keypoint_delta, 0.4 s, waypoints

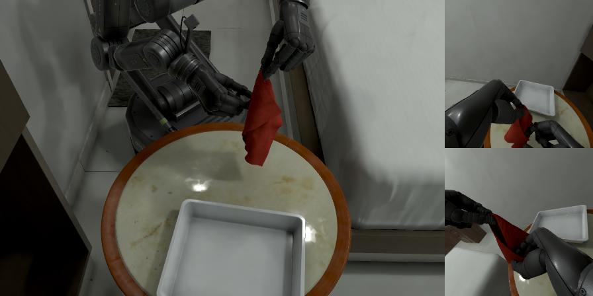R 64 547 639, 91 41 12, 9 8 -99, 3, tips 15 33 124, 16 59 125, 6 44 74, -10 40 65, -21 39 59. L 89 445 605, -51 81 -28, -44 4 90, 0, tips 16 -40 125, 16 -53 126, 6 -45 63, -10 -43 56, -22 -42 51. Camera 1274, 0 74 67, 100 0 0

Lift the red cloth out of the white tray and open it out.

R503499501500500505501501496t500499500i500501500m500500500r500500501l500500501 L500500500t500482493i503517493m500500500r500501501l500500500
